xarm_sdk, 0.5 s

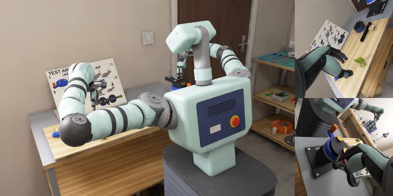R 571 -264 161, -1 4 -100, -48 88 5, 3, tips 13 31 103, 20 47 105, 5 46 105. L 342 360 229, 0 0 -100, -91 42 0, 32, tips 12 -17 105, 20 -62 106, 6 -62 105. Base. Camera -638 628 692, 80 -43 -41, -49 -87 -5
right.set_servo_cartesian([571.3, -264.1, 161.3, 177.4, 0.5, -151.2])
right.set_gripper_position(37)
right.move_thumb(12.9, 30.7, 103.4)
right.move_index(20.2, 47.1, 105.1)
right.move_middle(5.2, 46.5, 104.9)
left.set_servo_cartesian([341.6, 359.6, 229.3, -180.0, -0.3, -115.1])
left.set_gripper_position(343)
left.move_thumb(12.3, -16.6, 105.1)
left.move_index(20.3, -61.7, 105.6)
left.move_middle(5.5, -61.7, 105.4)
base.move(0.0, 0.0, 0.0)

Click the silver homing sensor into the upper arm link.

right.set_servo_cartesian([570.9, -264.2, 163.9, 177.4, 0.5, -151.2])
right.set_gripper_position(82)
right.move_thumb(12.8, 28.1, 104.0)
right.move_index(20.2, 49.4, 105.3)
right.move_middle(5.7, 49.0, 105.0)
left.set_servo_cartesian([341.1, 359.5, 229.3, -180.0, -0.3, -115.1])
left.set_gripper_position(346)
left.move_thumb(12.5, -15.9, 105.1)
left.move_middle(5.5, -61.9, 105.4)
